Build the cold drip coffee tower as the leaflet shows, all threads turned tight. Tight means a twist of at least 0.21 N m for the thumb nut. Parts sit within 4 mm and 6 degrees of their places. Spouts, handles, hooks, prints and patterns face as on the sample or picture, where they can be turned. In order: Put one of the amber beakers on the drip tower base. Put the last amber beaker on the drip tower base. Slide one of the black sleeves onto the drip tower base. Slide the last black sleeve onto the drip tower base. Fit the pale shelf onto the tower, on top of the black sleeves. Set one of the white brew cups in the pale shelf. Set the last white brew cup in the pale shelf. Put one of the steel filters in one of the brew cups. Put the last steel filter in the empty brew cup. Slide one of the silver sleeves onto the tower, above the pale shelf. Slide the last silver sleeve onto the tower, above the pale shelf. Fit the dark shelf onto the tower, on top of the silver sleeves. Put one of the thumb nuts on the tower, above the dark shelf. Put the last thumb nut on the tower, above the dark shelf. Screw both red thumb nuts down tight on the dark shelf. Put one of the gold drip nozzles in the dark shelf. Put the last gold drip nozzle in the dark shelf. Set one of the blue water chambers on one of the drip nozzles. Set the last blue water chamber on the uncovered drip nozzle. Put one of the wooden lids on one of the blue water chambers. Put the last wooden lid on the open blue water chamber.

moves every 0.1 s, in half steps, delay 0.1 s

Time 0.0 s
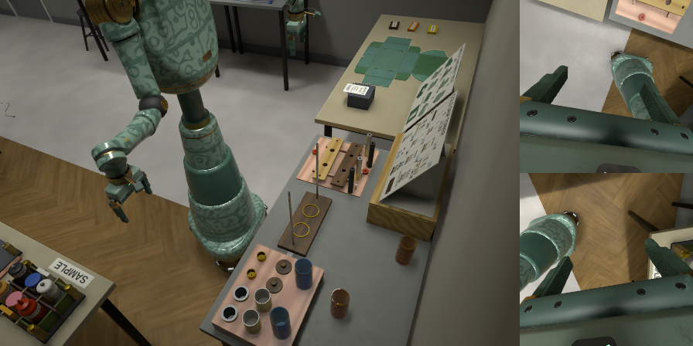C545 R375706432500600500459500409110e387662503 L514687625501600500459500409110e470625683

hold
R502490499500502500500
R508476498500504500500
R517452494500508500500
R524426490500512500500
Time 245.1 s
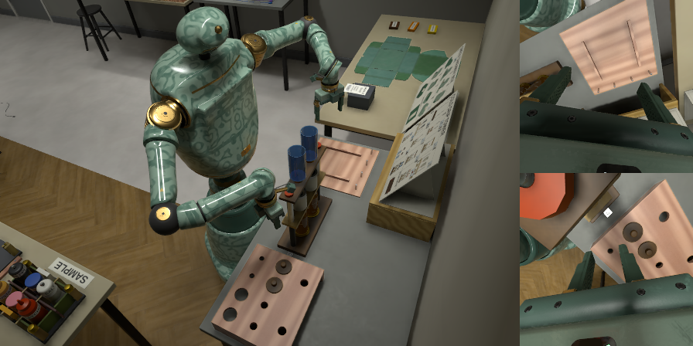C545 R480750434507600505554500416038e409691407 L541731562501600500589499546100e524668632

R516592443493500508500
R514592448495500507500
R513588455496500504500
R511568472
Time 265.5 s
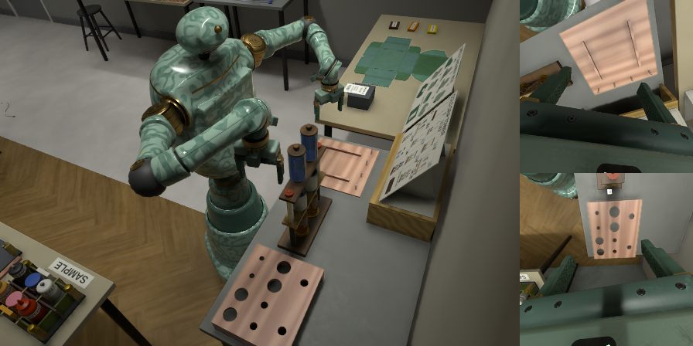C545 R476678426499600499596500470100e412644402 L541731562501600500589499546100e524668632

hold
hold
hold
hold
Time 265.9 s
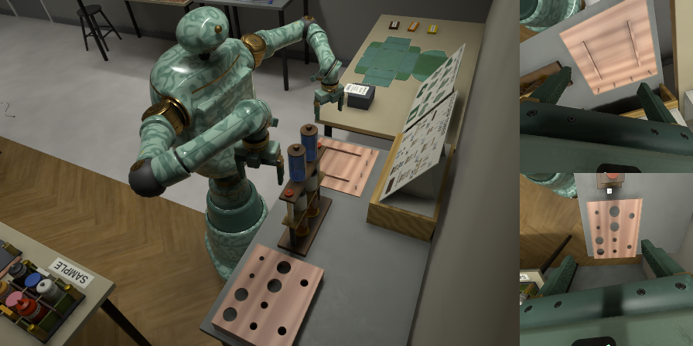C545 R476678426499600499595500470100e412645402 L541731562501600500589499546100e524668632

hold
hold
hold
hold
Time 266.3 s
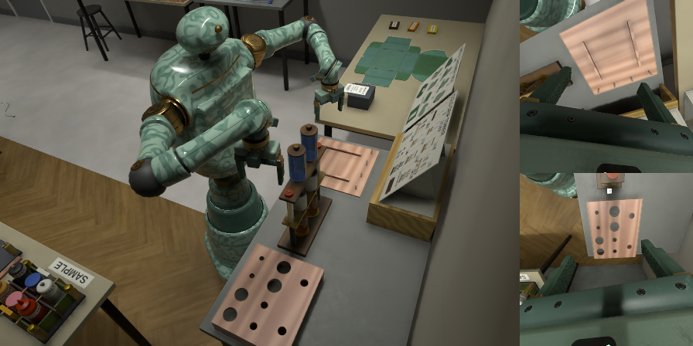C545 R476678426499600499595500470100e412645402 L541731562501600500589499546100e524668632

done
